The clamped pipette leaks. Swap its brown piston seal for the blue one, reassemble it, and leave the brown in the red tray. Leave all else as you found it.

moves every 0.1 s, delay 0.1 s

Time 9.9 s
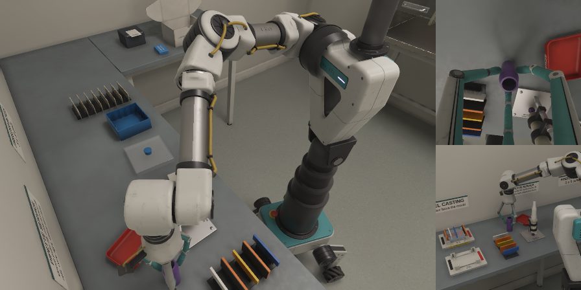C546 R476669307499600500469500595037t500477699i521513699m478513700e500566391

Rt500494501i505502500m495503500
Rt500494501
hold
Rt500498500m499500500
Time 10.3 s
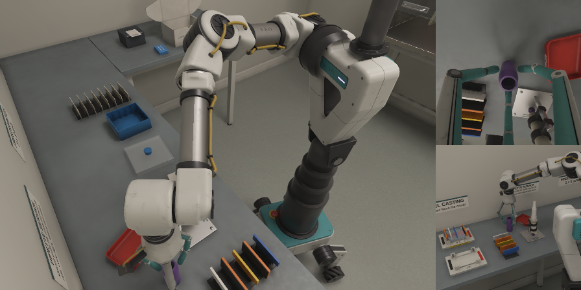C546 R476669307499600500469500595047t500471699i526515699m474515699e500566391

Ri501501500
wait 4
R501499501
hold
hold
hold
R501488501t500497500i503501500m498502500
R501475501t500499500i500500501m501500500
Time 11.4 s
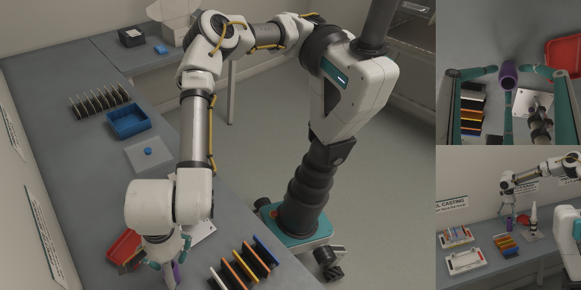C546 R476669307499600500469500595050t500469699i527516699m473516699e500566392

R501456501500499500500t500505499i494496499m507496499e505478504
R502444503500497500500t500501500i498499500m502499500
R503437507500495500500t500504500i494497499m505497499
R505435512500493500500t500499501i502501501m497501501
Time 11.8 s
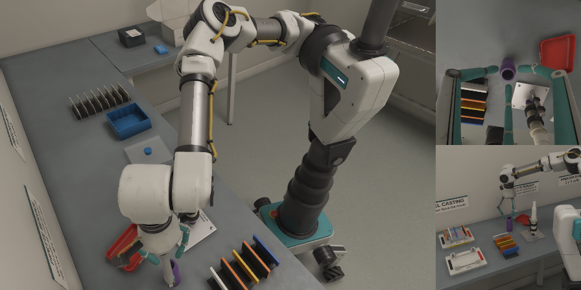C546 R476658308499600500468500595044t500471699i524514699m477514699e501559393

R506437520500492500500e500465523
R507439527501492500500e500464529
R510444535501492500500t500499500i501501500m499501500e499463536
R512449541501492499500e497466542
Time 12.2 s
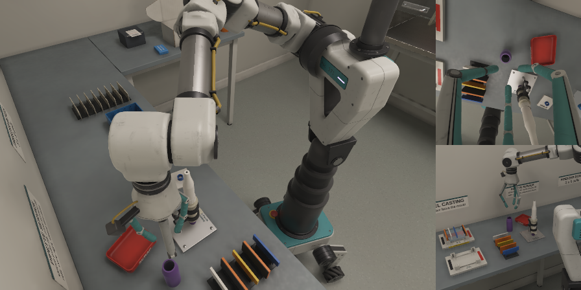C546 R478636313499600500460500592047t500470700i526515700m474515700e502546402

R513456548500492499500e496466549
R514463552500492499500e496469553
R515475555500492500500e496474555
R515489554501493500500e495482552
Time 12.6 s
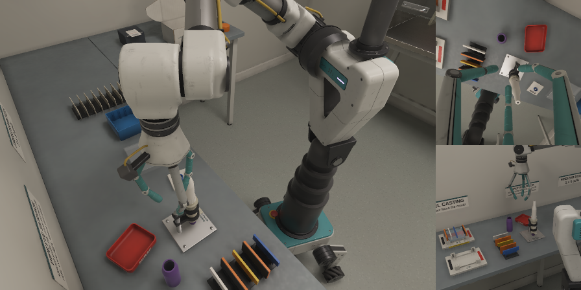C546 R481622326499600500452500588048t500470700i526515700m474515700e501533419

R512508544501494499500e493493540
R508524529501495499500
R505543514
R502555504
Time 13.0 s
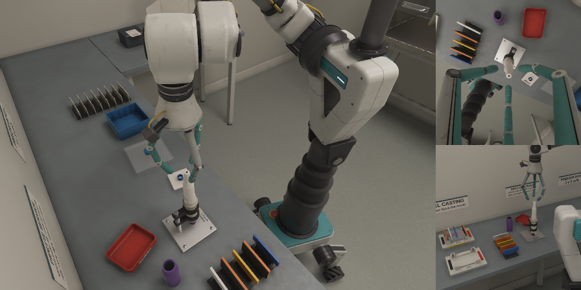C546 R486620345499600499445500583048t500470700i526515700m474515700e499529434

R501560500
R501557498t500503500i498498500m502498500e488521488
R502545499t500504499i495497499m505497499
R502532499t500509498i488493497m512493497
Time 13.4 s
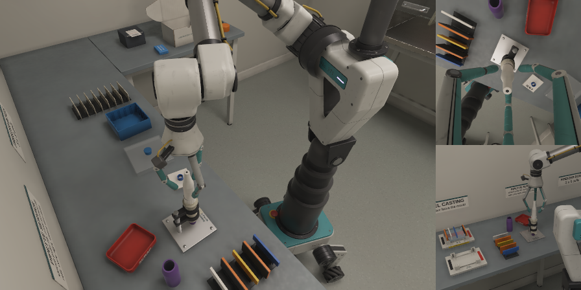C546 R486637346500600500444500583048t500470700i526515700m474515700e495536432

R501517499t500501500i499500500m501500500
Rt500498501i503502501m497502501
R501501500
Rt500502500i498499500m502499500
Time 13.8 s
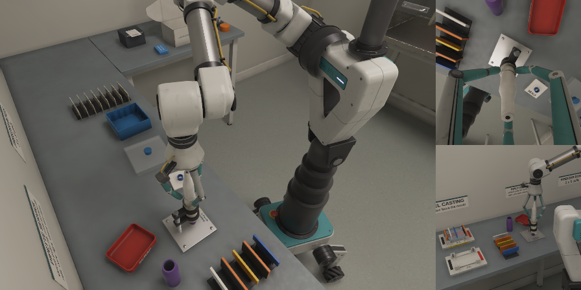C546 R486649346500600500444500583038t500474699i521512699m479512699e493539430

Rt500505500i496497500m504498500
Rm504498500
Rt500504500i496498500m504498500
Rt500505500i496498500m504498500
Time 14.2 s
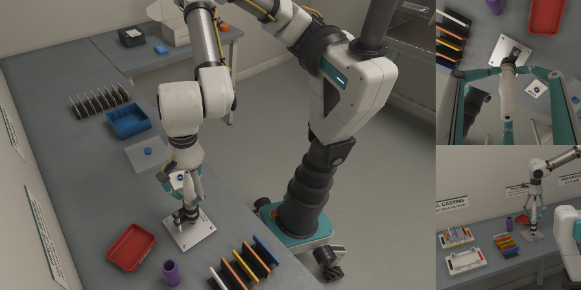C546 R486649346500600500444500583032t500477699i519511699m481511699e493538430

Rt500499500i496498500m504498500
Rt500501500i499499500m501499500
Rt500508498i491495497m509494497
Rt500516495i483490493m517490493
Rt500519493i478487490m522487490
Ri479487491m522487491
hold
Rm520486492
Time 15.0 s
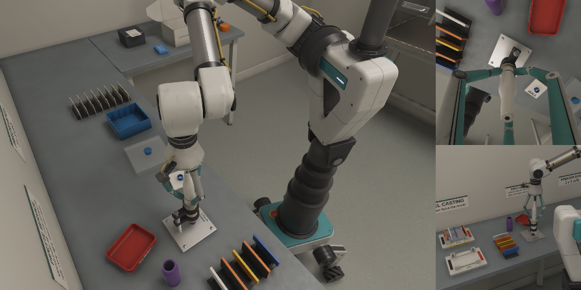C546 R486649346500600500444500583025t500480699i515509699m485510699e493538430

Rt500517495
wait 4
R502498499
hold
hold
R502498499500493500500
R502498499500486500500i480486492m520485491
R502499499500479500500
R502499499500475500500
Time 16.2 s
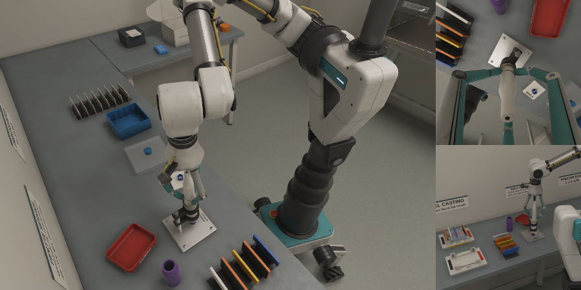C546 R486649346500600500436500577025t500480699i514510699m484509699e493539430

R502499499500474500500t500515496i486485494m518489493e494508504
R502498499500473500500t500516495i485482492m522490492
R503498499500473500500t500517494i486480492m525492491
R503499500500471500500m526494491
